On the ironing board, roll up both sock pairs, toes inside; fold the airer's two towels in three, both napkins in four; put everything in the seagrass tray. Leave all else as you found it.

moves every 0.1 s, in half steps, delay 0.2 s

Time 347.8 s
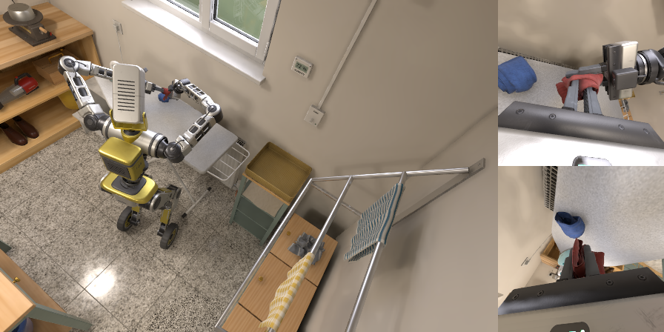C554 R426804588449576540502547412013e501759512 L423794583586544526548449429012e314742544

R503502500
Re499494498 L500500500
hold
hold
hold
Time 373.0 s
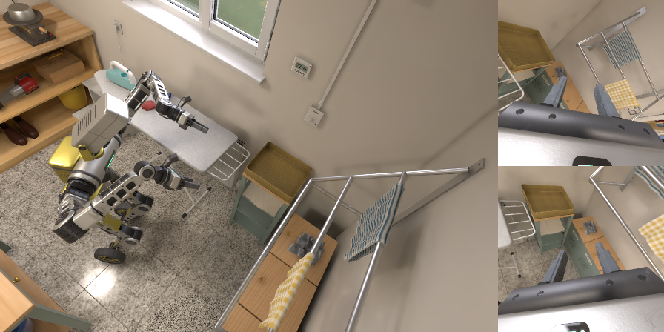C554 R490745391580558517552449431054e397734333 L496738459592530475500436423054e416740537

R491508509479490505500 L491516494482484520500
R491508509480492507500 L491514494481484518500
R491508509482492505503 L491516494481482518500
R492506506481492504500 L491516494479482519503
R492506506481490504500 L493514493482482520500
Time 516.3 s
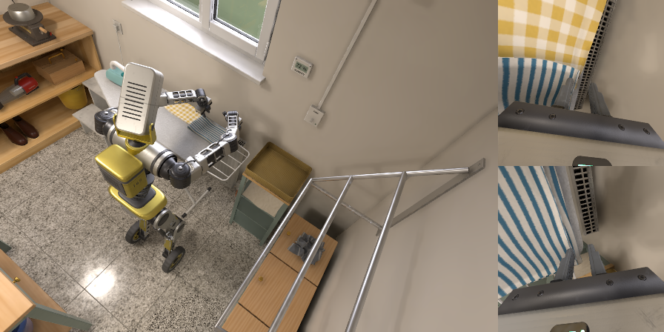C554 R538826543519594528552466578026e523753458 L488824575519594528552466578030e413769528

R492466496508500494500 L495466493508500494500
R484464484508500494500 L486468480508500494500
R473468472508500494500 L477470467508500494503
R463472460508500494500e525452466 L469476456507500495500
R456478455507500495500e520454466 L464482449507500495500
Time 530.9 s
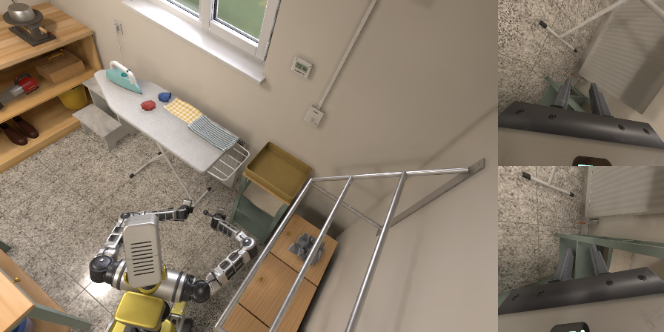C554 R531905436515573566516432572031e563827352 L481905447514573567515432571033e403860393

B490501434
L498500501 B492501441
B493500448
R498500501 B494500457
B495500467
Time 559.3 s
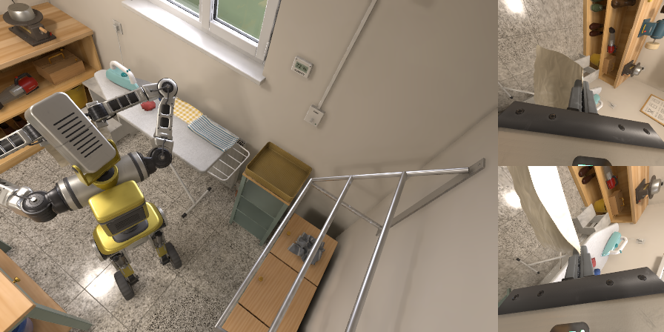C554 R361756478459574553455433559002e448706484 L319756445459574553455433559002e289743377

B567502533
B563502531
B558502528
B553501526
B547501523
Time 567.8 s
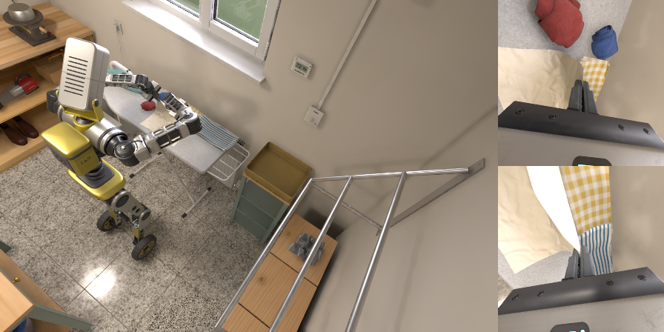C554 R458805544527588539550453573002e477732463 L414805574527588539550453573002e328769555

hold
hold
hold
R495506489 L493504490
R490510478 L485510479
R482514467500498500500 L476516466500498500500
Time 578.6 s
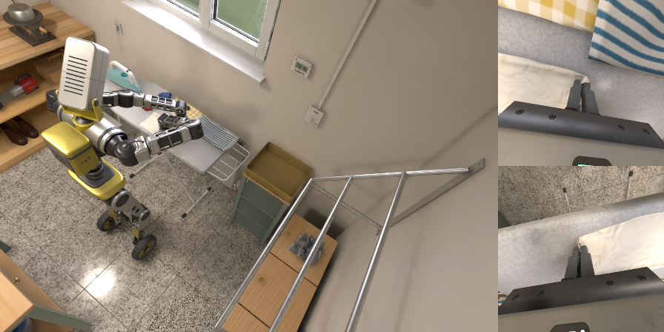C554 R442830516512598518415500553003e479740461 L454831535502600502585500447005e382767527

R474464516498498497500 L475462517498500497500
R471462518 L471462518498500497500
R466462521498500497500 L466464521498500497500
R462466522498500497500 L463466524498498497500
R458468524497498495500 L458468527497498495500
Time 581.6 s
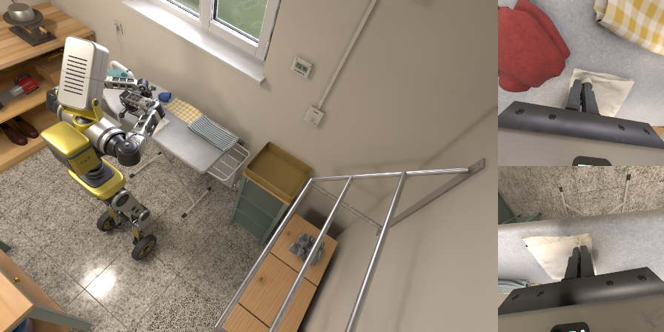C554 R394831546528596509415521548003e428752495 L404831565519598492585479452005e323771554

R493502505503500508500 L497500502503500505509
R490502507508500514515 L493502505505500511514
R487502506510500518500 L492502503508500514500
R487500506509500516500 L492500503509500516500
R487500506507500510500 L491500504506500513500
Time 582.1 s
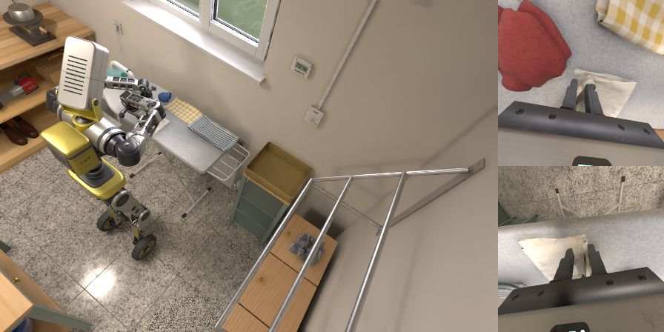C554 R392831547523597512414515549028e430753495 L404831566515599494586484451020e325771554

R487502506505500507500 L489500505506500508500
R486502505505500507500 L486502505505500507500
R486500505503500508492 L488500504503500505496
R486500505502500506500 L490498502501500504500
R488498504502500503500 L488494501501500504500
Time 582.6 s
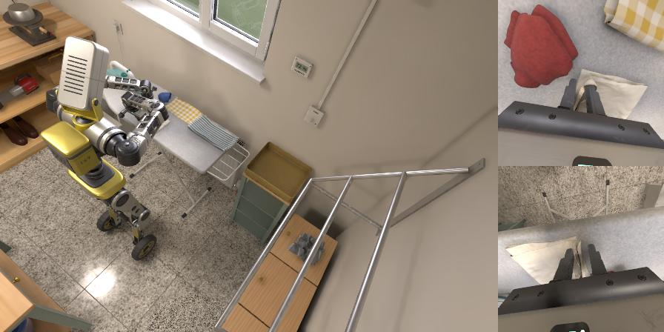C554 R389831548514598517413503550028e433753494 L401831567505600500587495451019e327769555

R485496503502500503500 L488490501503500505500
R487488502502500503500 L490484502
R490476500502500503500 L493476500501500502500
R496458498 L496462498500500500503
R504438492499500498500 L498444494
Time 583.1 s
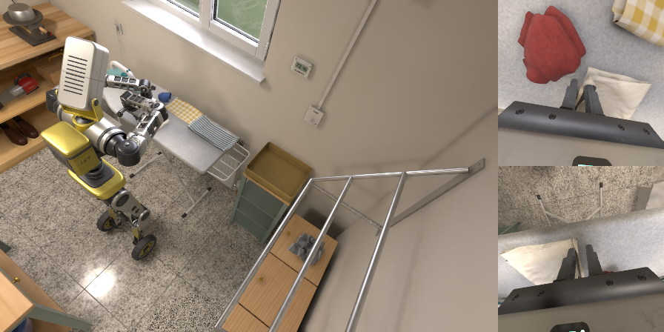C554 R385830549510598519413499550020e432753494 L398829567502600502587500450015e326768555

R508434490498500497500 L501438492
R505458494 L501460494
hold
hold
hold
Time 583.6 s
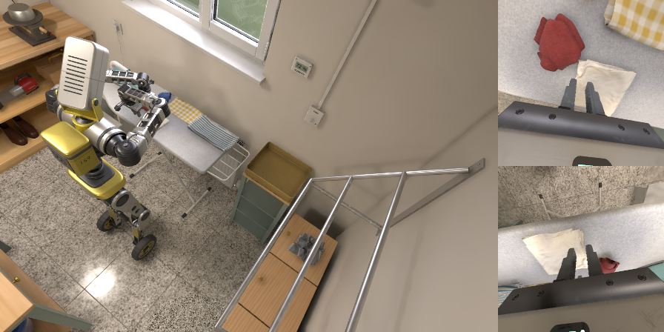C554 R386817547510598519413499549020e435745494 L398817566502600502587500450018e325763557

hold
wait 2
R513504494 L514504495
R526506489 L528508488
R539512485 L539514482
R543516482 L545518481
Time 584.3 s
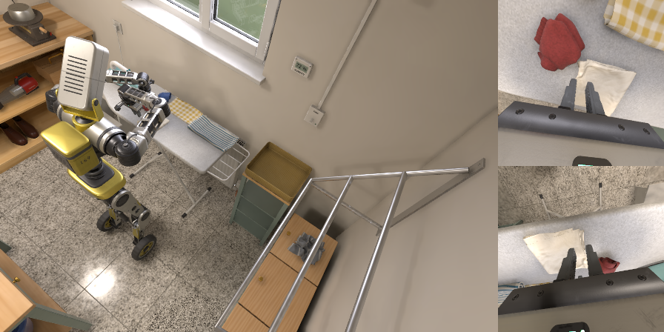C554 R386817547510598519413500549020e436745494 L398817566502600502587500450018e326763557

R545526481 L545526481
R543532482 L545532481
R537538484 L539538482
R530540487 L531540485500500500500
R519538492 L518540490
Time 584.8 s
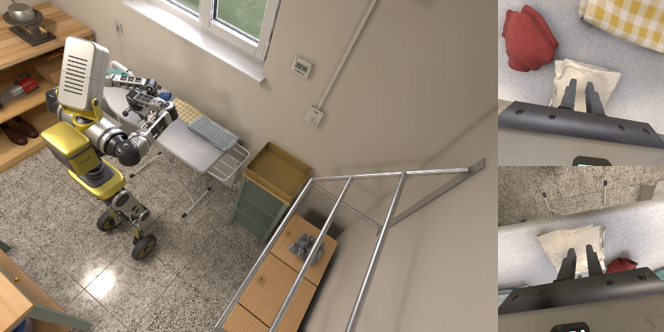C554 R398823543510598519413499549020e446746490 L410823561501600502587500450018e337766555

R509534496 L511534495
R504524499 L503524498
R502516499 L502516499
hold
hold
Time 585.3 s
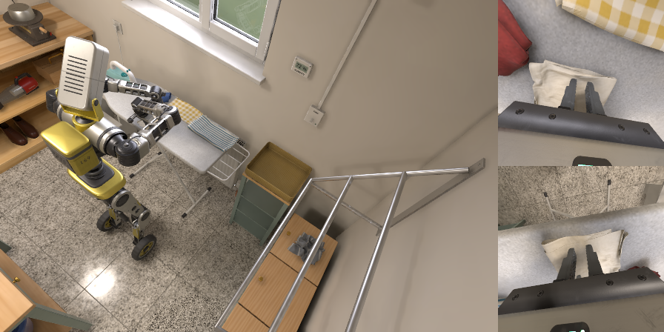C554 R402832541510598519413499549020e449751489 L415832558501600502587500451018e342771552

R503502498 L503502498
R507502495 L507502495
R510502493 L511502495
R513502494 L511502495
R513502494 L511502495
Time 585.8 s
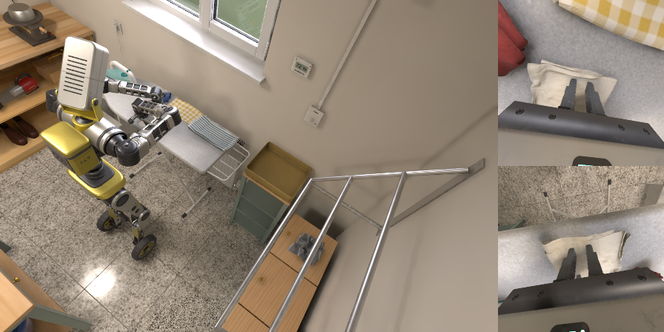C554 R403832540510598519413499549020e450751488 L415833558501600502587500450018e343771552

R511502495 L511502495
R511502495 L511502495
R511502495 L511502495
hold
hold
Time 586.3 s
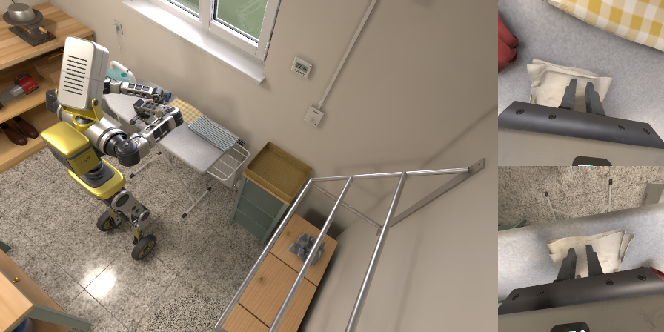C554 R406832539510598519413499549020e452751487 L418833556501600502587500450018e346771551

hold
R502488499 L500488500
R503474498 L500476500
R505464489 L500474503
R506466477 L497484502
R512470472 L495488503
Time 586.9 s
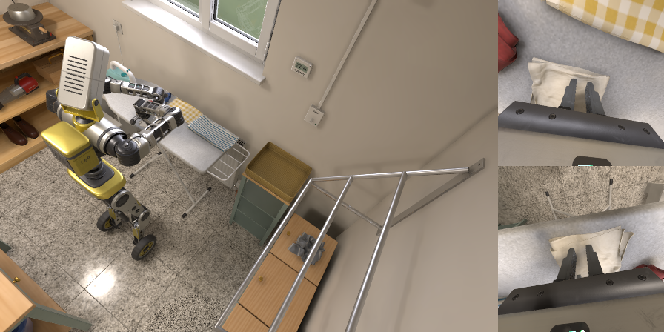C554 R406830538510598519413499549020e453749487 L419831556501600502587500450018e346770551

R521474471 L493490505
R525478473 L495488506
R528484473500502500503 L493488505
R529488475500512500500 L493488505
R530492477501524502500 L491490504
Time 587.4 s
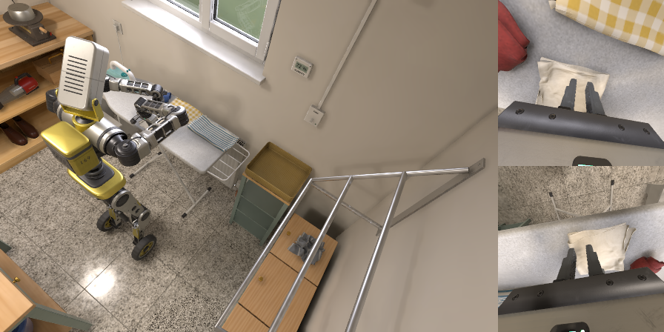C554 R410822531510598519413499549020e460743482 L417827557501600502587500450018e345768552

R531494478502532503500 L491490504
R532494480503536505500 L491488504
R531494481503538505500 L491488504500498500500
R530496484503538505500 L489488505500494500503
R530498484505538504500 L487490506500488497500
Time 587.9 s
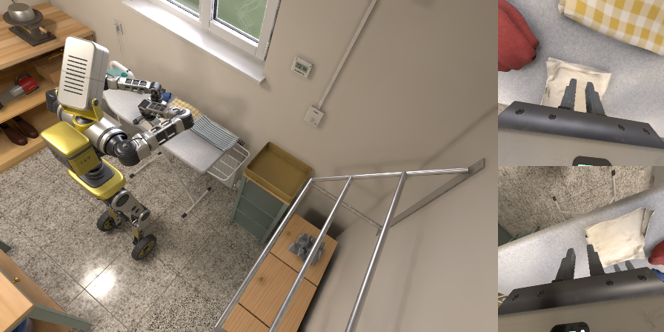C554 R418820525512598519426496567023e467741476 L415824558501600502587500450018e342767553

R530498484505538504500 L489490505499482496500
R529500485502538503500 L488490504498480497500
R528500488502538503500 L485490503498480497500
R526500489503538505500 L485492503500480497500
R526500489503538505503 L485492503500480497500
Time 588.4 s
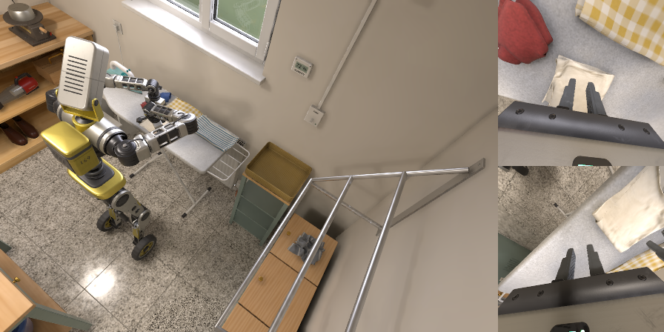C554 R426819521515597518454491588023e473742470 L412821559503600502592498461021e338766554

R525500490503538505500 L485494503499480496500
R521500492505538504500 L484494501498480497503
R521500492505538504500 L484494501498480497500
R521500492503538505500 L484494501499480496500
R520500493503538505500 L483496500500480497500
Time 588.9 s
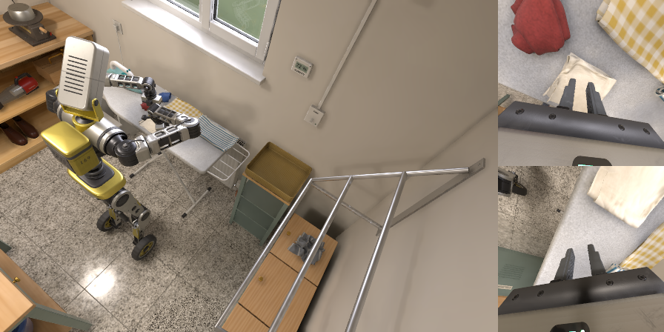C554 R433819518517597516488486598026e477743466 L408819560506600502598494479024e333767555

R518502495503538505500e504496492 L483496500500480497500
R518502495503538505500e504498492 L484496499499480496500
R518500497504538502500 L484496499498480497503
R515500497504538502500 L485496496498480497500
R513502498503538505503 L484500494500480497500
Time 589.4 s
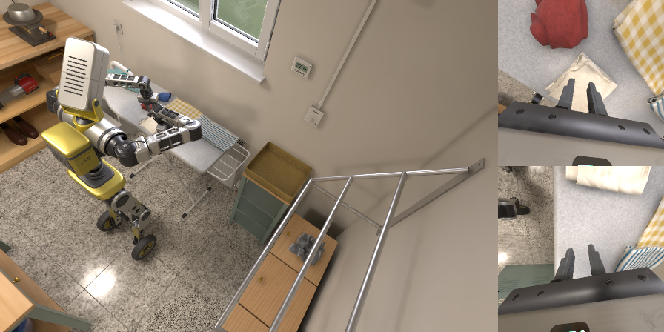C554 R438819517517598513523483596026e479744462 L404818560509600504600491498024e327768556

R513502498503538505500 L485502496500480497500
R513500498503538505500 L487500495499480496500
R510500498505538504500 L487500492499480496500
R509502499505538504500 L489500491498480497500
R507502500503536505500 L491502491498480497500
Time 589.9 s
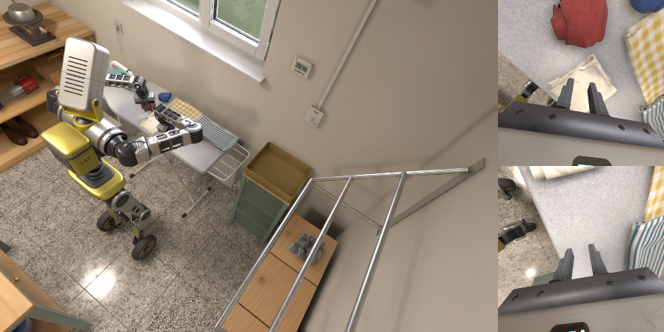C554 R442819516518598510556482581029e480745461 L400818559512599505598488516027e321768555

R507500500503536505500 L493504490499480496503
R504500499505538504500 L492504489500480497500
R503500500505538504500 L492502489499480498500
R503500500503538505500 L496502491498480497500
R502502499503536505500 L499502491499482496500
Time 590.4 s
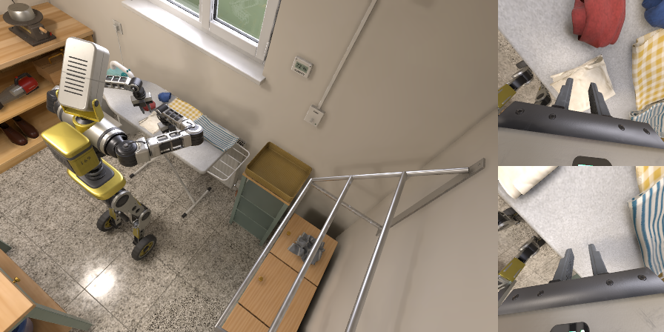C554 R444820516517598508581481556029e481747459 L397818556514599507593485534030e318770555

R500502500501522502500 L498502494500488497500
R500500500
R500498500500500500500
hold
R500500500 Le502492503
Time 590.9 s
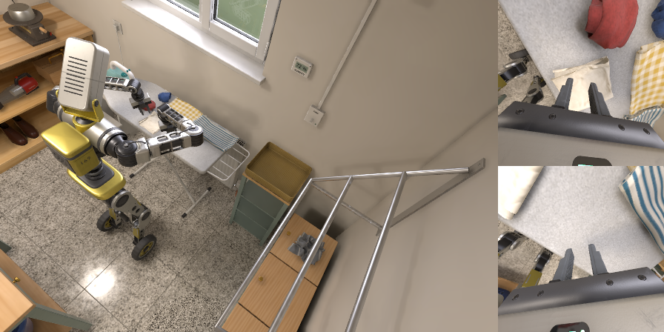C554 R444820516516598506592483535029e481749459 L396818554515598508587483546030e316771554

L502500499e501474509
Le499458513
Le499452513
Le501450512
Le502448510
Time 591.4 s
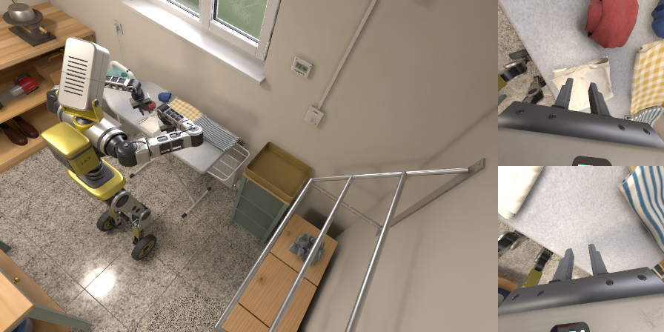C554 R444820516516599506592483535029e481749459 L397819554515598508587483546030e316766556

Le504444509
Le507448507
Le511448505
hold
hold
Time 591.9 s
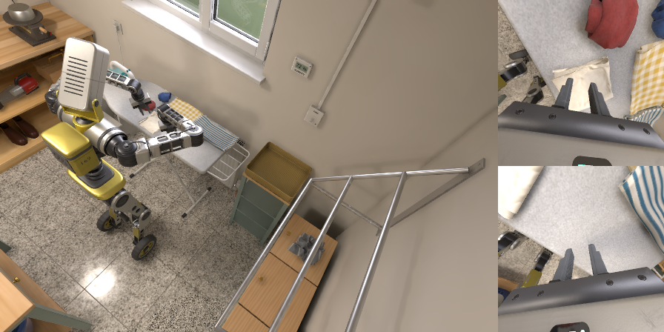C554 R444820516516599506592483535029e481749459 L397819554515598508587483546030e317753558

hold
hold
B500500499
B500500495
B499500489
B499500481
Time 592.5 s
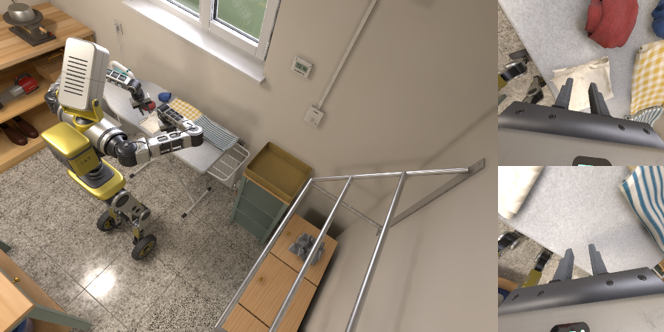C554 R444820516516599506592483535029e481749459 L397818554515598508587483546030e318749559

L500500500 B499500474
R502500499 B499500467
B498500460
L502500499 B498500454
B497500448
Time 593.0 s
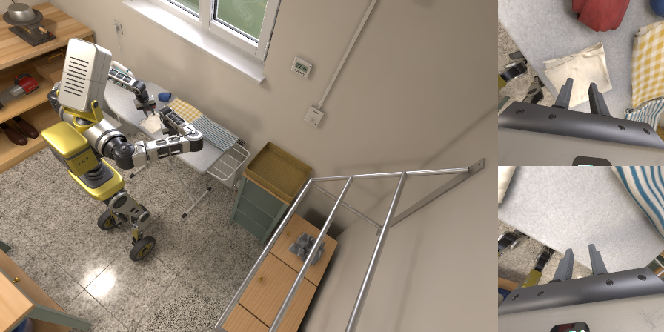C554 R449820509517599505595483528029e482749450 L405819551516598507590483539030e327749561

B497500443
B497500438
B497500433
R502500499 B497501428
B497501425
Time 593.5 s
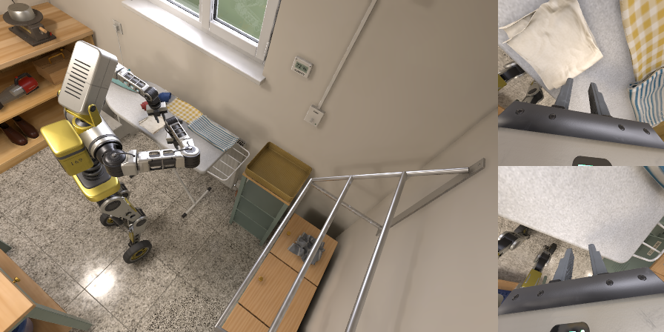C554 R460820490517599502598483509029e480749425 L425819540517599504596483520030e350749565

B496500422
L502500499 B496500419
B496500416
B496500415
B496500414
